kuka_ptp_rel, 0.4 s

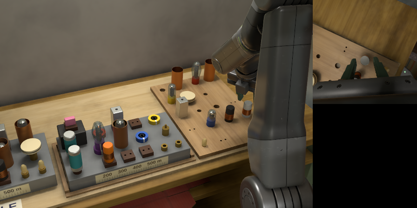R joints 20 26 107 -26 36 67, 437 -258 891, 13 -32 -94, -92 -39 0, 42. Torso joints 375. Base. Camera -268 468 1575, 70 -40 -59, -49 -87 1

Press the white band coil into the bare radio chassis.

PTP_REL {A1 0.20, A2 2.71, A3 1.55, A4 -2.91, A5 -3.70, A6 3.32}
GRIP(2.4)
